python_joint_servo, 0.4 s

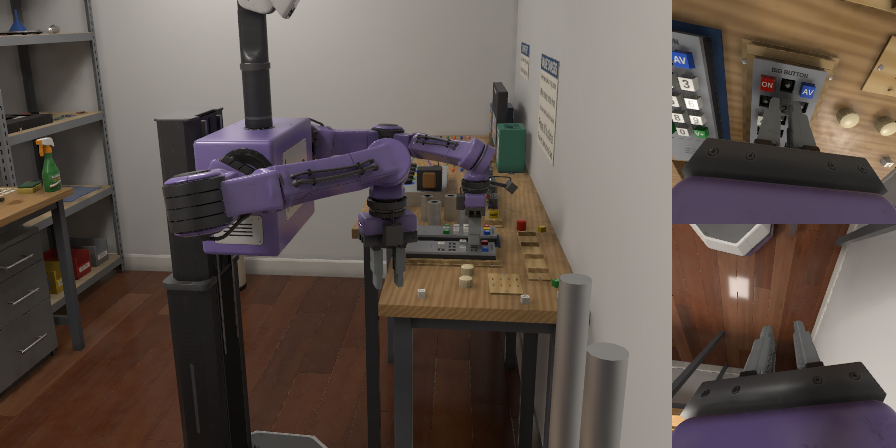R joints 152 80 38 131 66 111 -102, 374 -307 142, 0 0 -100, 92 38 0, 28. L joints 81 50 97 98 -60 -110 -95, 522 222 53, 0 0 -100, 2 -100 0, 15. Torso joints 674. Base. Camera 524 -1441 589, -20 94 -29, 98 20 -3
right.servo_j([2.650, 1.405, 0.656, 2.285, 1.153, 1.944, -1.787])
right.gripper.move(0.028)
left.servo_j([1.411, 0.877, 1.692, 1.717, -1.046, -1.927, -1.663])
left.gripper.move(0.015)
torso.move(0.674)
base.move(0.000, 0.000, 0.000)

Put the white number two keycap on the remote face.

left.servo_j([1.412, 0.877, 1.691, 1.717, -1.046, -1.927, -1.663])
left.gripper.move(0.000)
